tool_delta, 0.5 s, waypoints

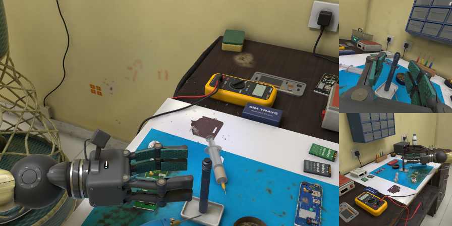R 18 454 434, 100 0 9, 9 0 -100, 55. Camera 570, 0 60 80, 100 0 0

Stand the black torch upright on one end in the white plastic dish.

R560500451500500500510
